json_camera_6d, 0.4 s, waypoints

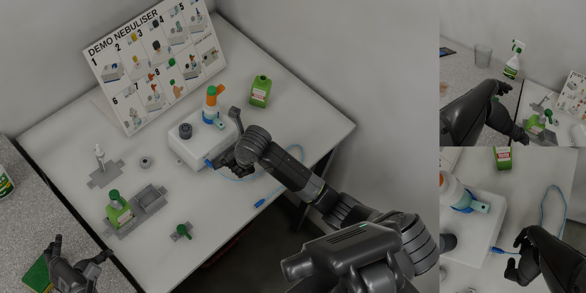R 2 59 1442, -70 44 56, 60 -6 80, 13, tips 16 27 106, 17 67 108, 6 44 69, -10 41 60, -22 40 54. L -302 222 1127, 16 -38 91, 97 22 -8, 96, tips 15 12 123, 21 -106 124, 4 -106 125, -13 -107 122, -28 -104 102. Base. Camera 1322, 5 -52 -85
{"right": {"position": [0.002, 0.059, 1.442], "rotation": [-0.385, -0.897, 0.218, 0.596, -0.061, 0.801], "gripper": 0.013, "thumb": [0.016, 0.027, 0.106], "index": [0.017, 0.067, 0.108], "middle": [0.006, 0.044, 0.069], "ring": [-0.010, 0.041, 0.060], "little": [-0.022, 0.040, 0.054]}, "left": {"position": [-0.302, 0.222, 1.127], "rotation": [0.170, -0.898, -0.405, 0.972, 0.221, -0.082], "gripper": 0.096, "thumb": [0.015, 0.012, 0.123], "index": [0.021, -0.106, 0.124], "middle": [0.004, -0.106, 0.125], "ring": [-0.013, -0.107, 0.122], "little": [-0.028, -0.104, 0.102]}, "base": [0.000, 0.000, 0.000]}

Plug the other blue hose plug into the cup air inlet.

{"right": {"position": [0.039, 0.075, 1.429], "rotation": [-0.697, -0.717, 0.022, 0.421, -0.384, 0.822], "gripper": 0.014, "thumb": [0.016, 0.027, 0.106], "index": [0.017, 0.068, 0.108], "middle": [0.006, 0.043, 0.074], "ring": [-0.010, 0.040, 0.065], "little": [-0.021, 0.039, 0.059]}, "left": {"position": [-0.302, 0.221, 1.127], "rotation": [0.171, -0.898, -0.406, 0.972, 0.221, -0.081], "gripper": 0.096, "thumb": [0.015, 0.012, 0.123], "index": [0.021, -0.106, 0.124], "middle": [0.004, -0.106, 0.125], "ring": [-0.013, -0.107, 0.122], "little": [-0.028, -0.104, 0.102]}, "base": [0.000, 0.000, 0.000]}
